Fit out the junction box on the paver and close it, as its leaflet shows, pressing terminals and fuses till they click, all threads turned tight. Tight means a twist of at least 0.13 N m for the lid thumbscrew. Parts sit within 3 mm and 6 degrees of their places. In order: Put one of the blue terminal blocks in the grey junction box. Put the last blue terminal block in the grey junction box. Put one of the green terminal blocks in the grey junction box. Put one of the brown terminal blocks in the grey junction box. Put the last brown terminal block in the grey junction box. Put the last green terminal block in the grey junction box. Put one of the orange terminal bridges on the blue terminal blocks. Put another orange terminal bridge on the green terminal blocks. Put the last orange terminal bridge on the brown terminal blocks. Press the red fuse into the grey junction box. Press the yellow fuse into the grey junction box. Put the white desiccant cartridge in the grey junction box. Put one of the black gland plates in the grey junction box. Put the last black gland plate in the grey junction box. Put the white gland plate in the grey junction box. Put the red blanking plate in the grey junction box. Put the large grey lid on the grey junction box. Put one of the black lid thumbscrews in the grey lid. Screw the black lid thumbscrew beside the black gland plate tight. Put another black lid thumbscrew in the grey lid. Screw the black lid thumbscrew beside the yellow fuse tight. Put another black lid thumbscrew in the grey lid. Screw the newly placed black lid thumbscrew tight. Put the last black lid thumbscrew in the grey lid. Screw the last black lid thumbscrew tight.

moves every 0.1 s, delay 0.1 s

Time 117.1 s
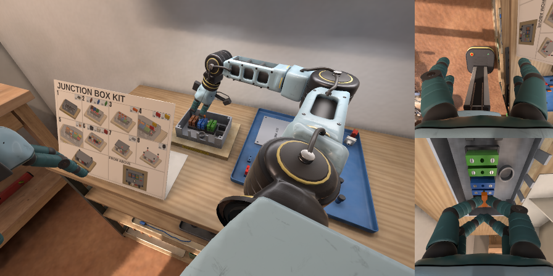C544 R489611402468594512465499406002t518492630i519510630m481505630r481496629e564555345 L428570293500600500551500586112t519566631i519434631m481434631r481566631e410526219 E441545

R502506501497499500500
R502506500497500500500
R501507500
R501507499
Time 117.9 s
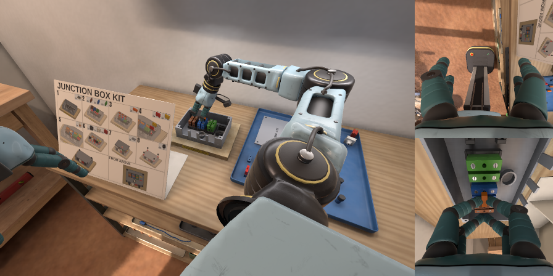C544 R489615403468594507465496406002t518492630i519510630m481505630r481496629e563555346 L428570293500600500551500586112t519566631i519434631m481434631r481566631e410526219 E441545

hold
hold
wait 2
Rt500515493i500474485m500477486r500523486
Rt500499500i500499500m500499500r500499500
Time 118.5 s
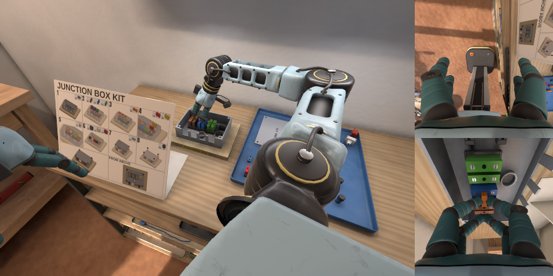C544 R489615403468594507465496406002t518492630i519510630m481505630r481495629e563555346 L428570292500600500551500586112t519566631i519434631m481434631r481566631e410526219 E441545

Rt500498500i500502500m500502500r500498500
Rt500496500i500504500m500504500r500496500
hold
hold
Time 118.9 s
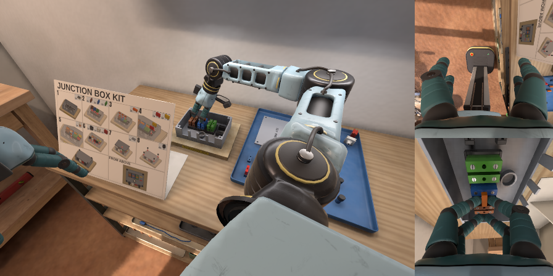C544 R489615403468594508465496406008t518489630i519513631m481508630r481492630e563555346 L428570293500600500551500586112t519566631i519434631m481434631r481566631e410526219 E441545

Rt500498500i500500499
Ri500499500
R502494498500499499500t500495500i500502500m500507500r500494500
R505484495500497499500t500495501i500503501m500507501r500493501
R514478487500489499500t500497501m500507501r500493501
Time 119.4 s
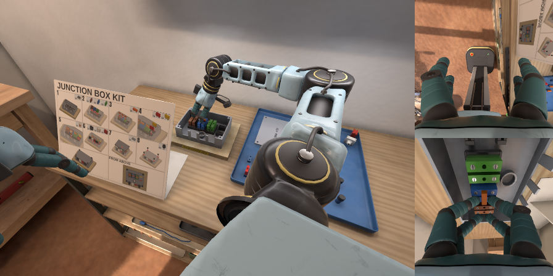C544 R490614403468595507466496406015t518484630i519515631m481513630r481487630e563555346 L428570292500600500551500586112t519566631i519434631m481434631r481566631e410526219 E441545

R527479474499478498500t500499501e519506485
R541484462498467497500i500502500
R551491453498459497500i500501500r500498500
R557496448497456499500m500501500
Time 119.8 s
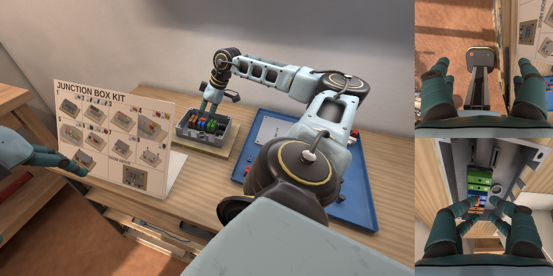C544 R500608393470595498493496400018t518483631i519517631m481517631r481483631e571556340 L428570292500600500551500586112t519566631i519434631m481434631r481566631e410525219 E441545

R559498447496454501500e533509463
R561499446495454503500
R561499446495453504500
R563500447494454506500e525507460
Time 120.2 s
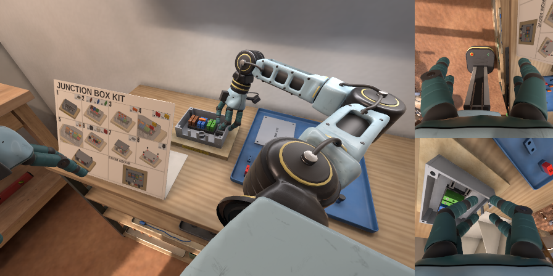C544 R515608380473595484534494406018t518483631i519517631m481517631r481482631e578558331 L428570293500600500551500586112t519566631i519434631m481434631r481566631e410526219 E441545

R563500447494454508500e522501461
R562506449493455510500e520488462
R559513452493457512500e516475467 Le501500500
R550520461494462512500e510471477
